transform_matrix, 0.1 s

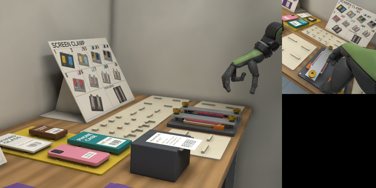R 193 -197 136, 6 23 -97, 97 -25 1, 60, tips 15 10 124, 24 84 126, 6 84 125, -10 40 66. Base. Camera 524 958 345, 0 -98 -20, -100 0 4
matrix: 0.244 0.968 0.064 0.193 0.941 -0.252 0.227 -0.197 0.236 0.005 -0.972 0.136; gripper: 0.060; thumb: 0.015 0.010 0.124; index: 0.024 0.084 0.126; middle: 0.006 0.084 0.125; ring: -0.010 0.040 0.066
base: 0.000 0.000 0.000

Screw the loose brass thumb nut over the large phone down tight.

matrix: 0.223 0.974 0.044 0.198 0.956 -0.227 0.186 -0.170 0.191 0.001 -0.982 0.165; gripper: 0.063; thumb: 0.015 0.008 0.124; index: 0.024 0.085 0.126; middle: 0.006 0.085 0.125; ring: -0.010 0.040 0.065
